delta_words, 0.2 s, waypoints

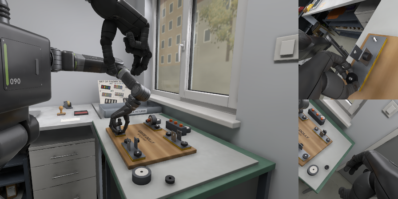R -52 -12 343, 0 100 0, 81 0 58, 37, tips 15 21 124, 24 72 125, 6 73 125, -10 40 66, -22 39 59. L -140 278 752, 0 100 -1, 100 0 -9, 17, tips 25 -31 124, 25 -65 125, 5 -60 123, -10 -42 57, -22 -42 51. Base. Camera 335, 0 15 99, 100 -2 0

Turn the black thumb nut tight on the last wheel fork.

R away 1 tipaway 0 close 1t500500500i501499500m500499500r500500500l500500500 L away 3 tipaway 1 open 1t500501500i500499500m500499500r501501501l501501500 B500500500
